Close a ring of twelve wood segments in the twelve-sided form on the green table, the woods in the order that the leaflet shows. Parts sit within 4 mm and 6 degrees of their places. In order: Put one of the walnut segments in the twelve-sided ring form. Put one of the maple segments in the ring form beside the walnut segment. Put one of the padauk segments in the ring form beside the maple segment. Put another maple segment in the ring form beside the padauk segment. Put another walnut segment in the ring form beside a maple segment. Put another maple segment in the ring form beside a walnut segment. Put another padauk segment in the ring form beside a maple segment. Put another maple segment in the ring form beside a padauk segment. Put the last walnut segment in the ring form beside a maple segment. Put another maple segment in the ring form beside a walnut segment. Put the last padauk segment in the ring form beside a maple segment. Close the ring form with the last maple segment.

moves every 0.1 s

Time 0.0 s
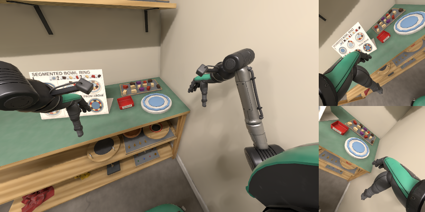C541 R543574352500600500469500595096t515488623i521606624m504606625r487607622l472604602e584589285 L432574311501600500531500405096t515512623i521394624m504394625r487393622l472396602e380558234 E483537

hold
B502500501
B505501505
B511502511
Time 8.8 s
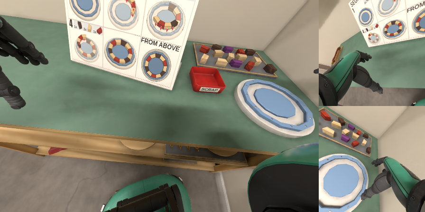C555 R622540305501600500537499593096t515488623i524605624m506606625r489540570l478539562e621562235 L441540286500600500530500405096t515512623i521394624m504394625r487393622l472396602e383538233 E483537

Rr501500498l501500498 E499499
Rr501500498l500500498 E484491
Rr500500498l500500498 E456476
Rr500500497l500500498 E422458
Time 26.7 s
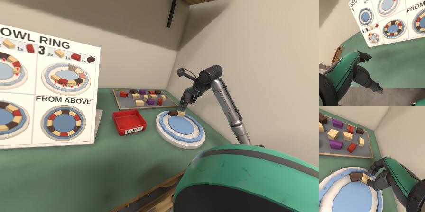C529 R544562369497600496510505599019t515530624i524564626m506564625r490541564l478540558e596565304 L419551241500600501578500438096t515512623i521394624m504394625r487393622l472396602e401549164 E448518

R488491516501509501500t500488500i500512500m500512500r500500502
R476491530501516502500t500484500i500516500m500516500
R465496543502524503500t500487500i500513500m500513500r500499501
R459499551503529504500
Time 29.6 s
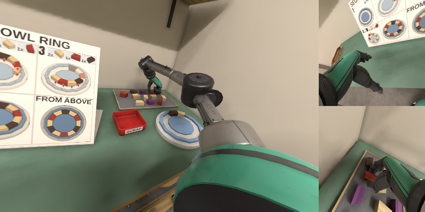C529 R501573421491598517589500546022t515528624i524564625m506565625r490540564l479539558e536527333 L419551241500600500578500438096t515512623i521394624m504394625r487393622l472396602e401549164 E448518

R501475499t501512497i499493498m500494498r500500497
R507470493500498500500t501511497r500500497l500500498
R515472484500496500500r500500497l500500498
R527482474500494500500m499495499r500500497l500500498
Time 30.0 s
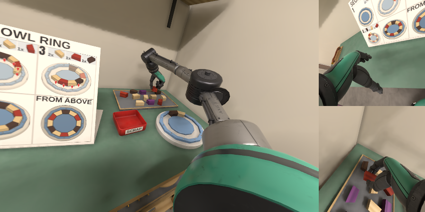C529 R504562418491598517588500548022t515528624i524564625m507565625r490540561l479540555e542523332 L419551241500600501578500438096t515512623i521394624m504394625r487393622l472396602e401549164 E448518

R535492465500492500500i499494499l500501498
R541498458500490500500t501510498r500501498l500501498
R543499454499488500500r500501498l500501498
R544500452499488500500t501509498m500496498l500501498
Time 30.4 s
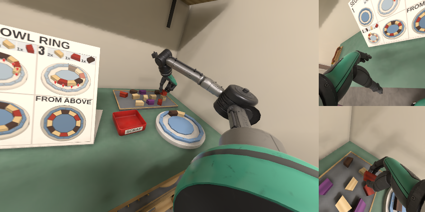C529 R520560402488598517580499560022t515528624i524564626m506565625r491540558l478541553e572530327 L419551241500600501578500438096t515512623i521394624m504394625r487393622l472396602e401549164 E448518

R545501452499488500500t501508498i500495498r499501499
R546501452499488500500t501507499i500496499m500498499e541558469
R546501453499489500500t501506498r499502500e532556465
R546501453499489499500t501507498l500500501e529546460
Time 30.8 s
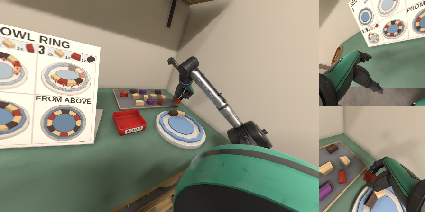C529 R540560382485598515569500572022t515527624i524564626m506565625r490541557l478542551e591555314 L419551241500600500578500438096t515512623i521394624m504394625r488393622l472396602e401549164 E448518

R544501454499489499500e526537457
R537504462499491499500t501508498m500497499e522525459
R526507475499494499500t501510498i499495499m500496499l501500500e516516467
R514506487t501511497i499494498r500500499l501500499e510505480
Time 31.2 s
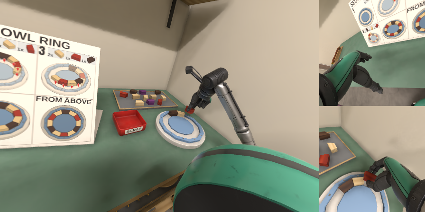C529 R554562367484598513559499581022t515527624i524564626m506565625r490543557l478542552e600567298 L419551241500600501578500438096t515512623i521394624m504394625r487393622l472396602e401549164 E448518

R505504495m500495498e505501492
R501501499t501510498l500500499
Rr500501499
Rt501511498
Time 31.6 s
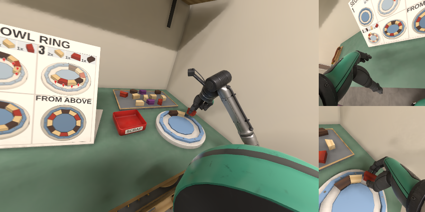C529 R556562366484598512559499581022t514527624i524564625m506564625r490543556l478542551e602567295 L419551241500600501578500438096t515512623i521394624m504394625r487393622l472396602e401549164 E448518

hold
hold
Rt501510498i499495499m500496499
Rt501509498m500497499
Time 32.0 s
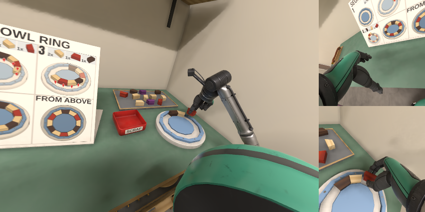C529 R556562366484598512559500581022t514527624i524564626m506565625r490543556l478542551e601567296 L419551241500600501578500438096t515512623i521394624m504394625r487393622l472396602e401549164 E448518

R500504500t501508498i499496499e503498496
R500511500499502501500t501507498e507493492
R499514499m500497499r500500501e507493491
R497512498r500499501l501499501e505495493
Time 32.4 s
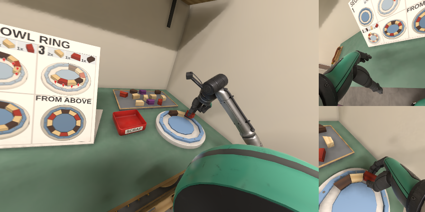C529 R556567366484598511560501580022t514527624i524564626m506565625r490543556l478542551e604565293 L419551241500600500578500438096t515512623i521394624m504394625r487393622l472396602e401549164 E448518

R496510499t501508498e504496494
R498509499t501510498i500495499m500496499e504496494
R500506500r500501499l500501500e502498496
R501502499500501500500l500501499e501500498
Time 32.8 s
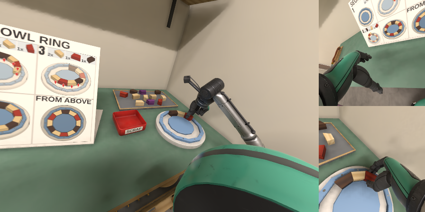C529 R555570366484598511560501580022t515528624i524564626m507565625r490543557l478541552e605564291 L419551241500600501578500438096t515512623i521394624m504394625r487393622l472396602e401549164 E448518

R500499500t501509498e501498500
Rt501508499e501499500
Rt501507499i499496499m499497499
Rt501506499l500500501
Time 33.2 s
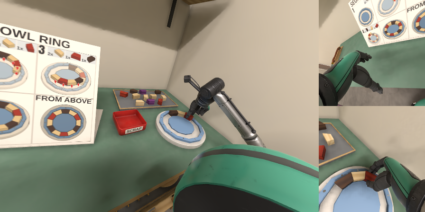C529 R555570365484598511561501580022t514527625i524564626m506565625r490543556l478542551e605563291 L419551241500600501578500438096t515512623i521394624m504394625r487393622l472396602e401549164 E448518

R500500500t500503499i500498499m500499499
R500501500t500500499i501500500m501500500l500500499
Rt500499500i500501500m501501500l500500499
Rt500499500i500502500m500502500
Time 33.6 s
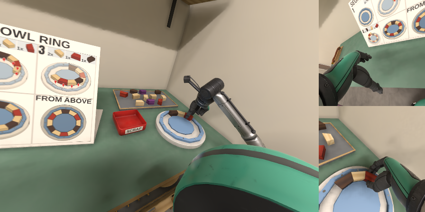C529 R555570365484598511561501580025t514525624i525565626m507565625r490543556l478542551e605563291 L419551241500600501578500438096t515512623i521394624m504394625r487393622l472396602e401549164 E448518

R500492500t500498500i500503500m500503500
R500482502t500497500i500505500m500505500e499492508
R501477514500501499500t500495500i500507500m500506500r500498503l500500501e498480516
R502479530499504499500t501497500r500499503l501498505e494474525
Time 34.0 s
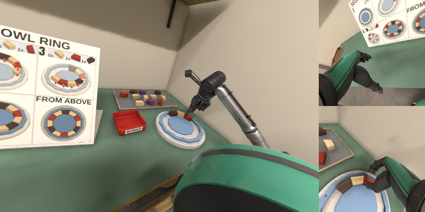C529 R555563370485598511561500579034t514522624i524571626m507571625r490542557l477542551e604560295 L419551241500600501578500438096t515512623i521394624m504394625r487393622l472396602e401549164 E448518

R501485547499506499500i499503500r500498507l502497505
R500490560499508498500r500499504l501498506
R497495566499510497500l500500503
R492497566499511497500r500500502l500500503
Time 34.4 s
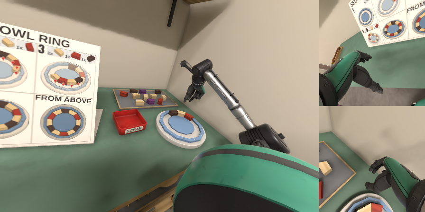C529 R554559394488599510571501571037t515521624i524573626m507573625r490541562l478539557e596548310 L419550241500600501578500438096t515512623i521394624m504394625r487393622l472396602e401549164 E448518

R484498564499513497500
R475499561498515497500r500500502
R460500548498517496500r500500502l500500501
R447500533497518496500e420466530
